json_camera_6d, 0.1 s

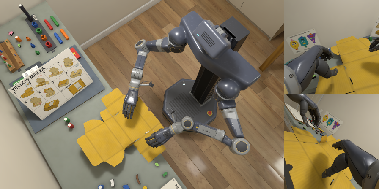R -62 106 1487, -10 80 60, -23 57 -79, 96, tips 15 -12 123, 21 104 125, 4 106 126, -12 107 121, -28 105 102. L 49 252 1388, -62 31 72, 62 -38 69, 44, tips 15 -17 124, 21 -76 126, 4 -76 125, -12 -77 122, -28 -79 110. Base. Camera 2372, -5 -34 -94
{"right": {"position": [-0.062, 0.106, 1.487], "rotation": [0.969, 0.211, -0.126, -0.226, 0.568, -0.791], "gripper": 0.096, "thumb": [0.015, -0.012, 0.123], "index": [0.021, 0.104, 0.125], "middle": [0.004, 0.106, 0.126], "ring": [-0.012, 0.107, 0.121], "little": [-0.028, 0.105, 0.102]}, "left": {"position": [0.049, 0.252, 1.388], "rotation": [-0.483, -0.875, -0.044, 0.619, -0.376, 0.690], "gripper": 0.044, "thumb": [0.015, -0.017, 0.124], "index": [0.021, -0.076, 0.126], "middle": [0.004, -0.076, 0.125], "ring": [-0.012, -0.077, 0.122], "little": [-0.028, -0.079, 0.110]}, "base": [0.000, 0.000, 0.000]}

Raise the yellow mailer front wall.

{"right": {"position": [-0.070, 0.114, 1.486], "rotation": [0.987, 0.133, -0.085, -0.152, 0.660, -0.736], "gripper": 0.096, "thumb": [0.016, -0.012, 0.123], "index": [0.021, 0.105, 0.125], "middle": [0.004, 0.106, 0.125], "ring": [-0.012, 0.106, 0.122], "little": [-0.028, 0.104, 0.102]}, "left": {"position": [0.064, 0.248, 1.391], "rotation": [-0.442, -0.897, -0.017, 0.640, -0.329, 0.695], "gripper": 0.044, "thumb": [0.015, -0.017, 0.124], "index": [0.021, -0.077, 0.125], "middle": [0.004, -0.077, 0.125], "ring": [-0.012, -0.077, 0.122], "little": [-0.028, -0.079, 0.110]}, "base": [0.000, 0.000, 0.000]}
